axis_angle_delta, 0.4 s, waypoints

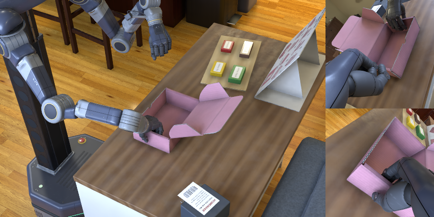R 593 -144 35, 0 3 -100, -3 100 3, 3, tips 15 38 124, 21 57 126, 4 56 125, -13 56 121, -28 56 109. L 481 155 169, 9 -9 -99, -71 69 -12, 0, tips 35 -65 102, 21 -42 64, 5 -40 64, -10 -38 59, -22 -37 55. Base. Camera 1286 -1171 1320, -38 63 -68, 87 48 -4

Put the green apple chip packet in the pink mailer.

right position: 0.1 0.0 0.0; rotation: 0.04 -0.86 -0.51 0.2; gripper: 0.0; thumb: 0.2 2.9 -1.5; index: -0.1 -1.9 -0.8; middle: 0.0 -1.2 -0.6; ring: 0.0 -0.2 -0.1; little: 0.0 -0.1 0.0
left position: 0.6 1.8 0.3; rotation: -0.18 -0.19 -0.97 3.4; thumb: 0.0 0.0 0.0; index: 0.0 0.0 0.0; middle: 0.0 0.0 0.1; ring: 0.0 0.0 0.0; little: 0.0 0.0 0.0
base: 0.0 0.0 0.0
